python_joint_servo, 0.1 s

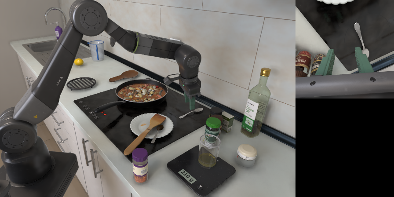R joints 58 46 60 8 62 6, 374 -576 107, 22 -11 -97, 91 39 16, 40. Torso joints 471. Camera -466 -513 573, 87 12 -47, 14 -99 -1
arm.servo_j([1.016, 0.807, 1.039, 0.145, 1.086, 0.107])
arm.gripper.move(0.040)
torso.move(0.471)

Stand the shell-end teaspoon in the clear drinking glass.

arm.servo_j([0.941, 0.848, 1.038, 0.059, 0.985, 0.093])
